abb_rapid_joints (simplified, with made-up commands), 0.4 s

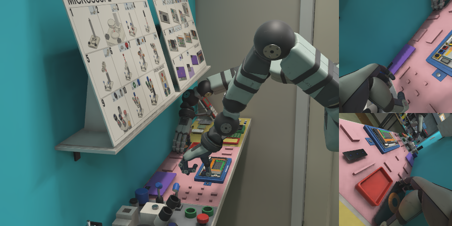R joints 98 19 40 45 8 -58 -108, 633 -156 7, 8 2 -100, 1 100 2, 81, tips 13 -19 98, 17 96 100, 3 97 101, -12 100 97. L joints 141 22 19 124 26 18 -8, 497 202 62, 0 0 -100, -100 -1 0, 21, tips 13 -16 91, 14 -62 92, 5 -36 62, -9 -34 55. Torso joints 669. Base. Camera 210 1266 591, 31 -91 -28, -95 -31 -5
T_ROB_R: MoveAbsJ [98.0,18.8,40.3,45.1,8.0,-57.8,-108.4], v10, fine, tool0;
T_ROB_R: g_MoveTo 80.6;
T_ROB_R: Set_thumb [12.7,-18.8,98.2];
T_ROB_R: Set_index [17.4,96.2,100.1];
T_ROB_R: Set_middle [3.3,96.6,101.1];
T_ROB_R: Set_ring [-11.6,99.8,96.9];
T_ROB_L: MoveAbsJ [140.9,22.0,19.4,123.6,25.8,18.2,-7.9], v10, fine, tool0;
T_ROB_L: g_MoveTo 21.0;
T_ROB_L: Set_thumb [13.3,-15.8,90.6];
T_ROB_L: Set_index [13.5,-62.5,91.5];
T_ROB_L: Set_middle [5.4,-36.3,61.9];
T_ROB_L: Set_ring [-8.6,-33.7,55.2];
Set_torso [669.0];
Set_base [0.0,0.0,0.0];

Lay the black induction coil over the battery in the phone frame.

T_ROB_R: MoveAbsJ [98.7,18.9,40.2,45.5,8.2,-58.1,-108.1], v20, fine, tool0;
T_ROB_R: Set_thumb [12.3,-18.5,98.4];
T_ROB_R: Set_index [17.4,94.2,101.1];
T_ROB_R: Set_middle [3.3,96.2,101.2];
T_ROB_R: Set_ring [-11.6,99.6,97.0];
T_ROB_L: g_MoveTo 21.3;
T_ROB_L: Set_thumb [13.2,-15.8,90.5];
T_ROB_L: Set_index [13.2,-62.5,91.4];
T_ROB_L: Set_middle [5.5,-36.4,62.0];
T_ROB_L: Set_ring [-8.6,-33.7,55.3];
Set_base [0.0,-0.2,0.0];
